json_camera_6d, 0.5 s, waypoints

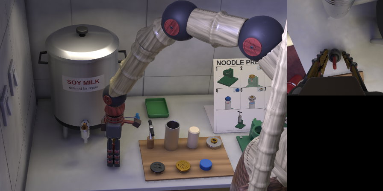R -108 225 1722, -4 82 57, 4 -57 82, 55. Camera 1199, 4 -82 -57
{"arm": {"position": [-0.108, 0.225, 1.722], "rotation": [-0.998, -0.054, 0.011, 0.040, -0.574, 0.818], "gripper": 0.055}}

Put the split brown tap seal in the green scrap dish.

{"arm": {"position": [-0.119, 0.096, 1.633], "rotation": [-0.967, -0.240, 0.081, 0.209, -0.571, 0.794], "gripper": 0.055}}
